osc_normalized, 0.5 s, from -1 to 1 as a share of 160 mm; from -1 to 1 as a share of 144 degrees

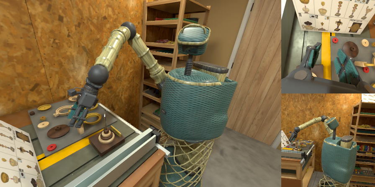R 753 125 1045, 53 9 -84, 17 -99 0, 52. Base. Camera 658 668 1401, -34 -84 -41, -93 36 4

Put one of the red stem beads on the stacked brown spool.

[0.638, -0.085, -0.311, -0.002, 0.000, 0.065, 0.07, 0.000, 0.000, 0.000]
